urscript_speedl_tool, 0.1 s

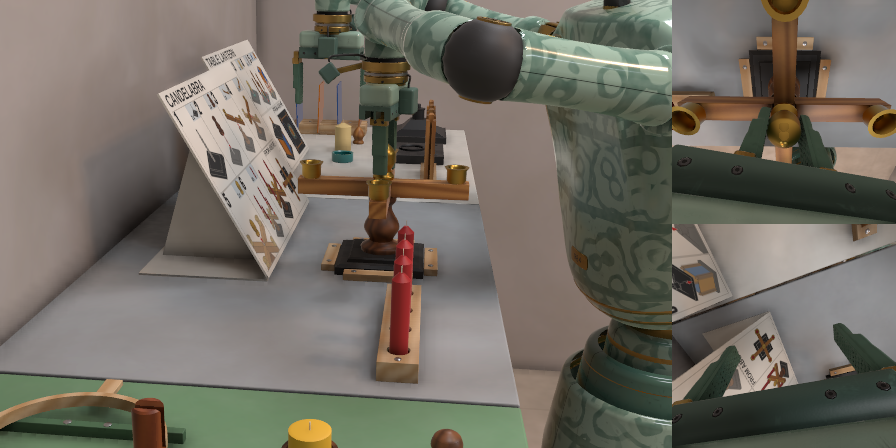R -6 231 1545, 0 100 0, 98 0 -20, 110. L 75 277 1216, 1 100 -1, 32 0 95, 32. Base. Camera 432, 0 29 96, 100 -1 0

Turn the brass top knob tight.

speedl(in_tool([0.000, 0.000, 0.000, 0.00, 0.00, 0.00]), a=5) # right
rq_move(1) # right
speedl(in_tool([0.001, 0.000, 0.000, -0.02, -0.05, 2.27]), a=5) # left
rq_move(203) # left
set_base([0.000, 0.000, 0.00])
